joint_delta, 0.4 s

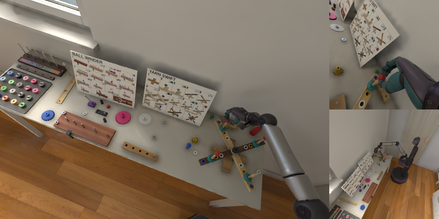R joints -1 46 29 54 -2 48 -26, 701 258 202, 0 7 -100, 72 69 5, 16, tips 15 33 124, 24 63 124, 6 64 125, -11 43 56, -22 42 51. Torso joints 515. Base. Camera 119 525 1058, 50 10 -86, 35 -93 10

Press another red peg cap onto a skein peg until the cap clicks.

R525523527478536526490485t501515494i499493498m500492497r500500500l501500500
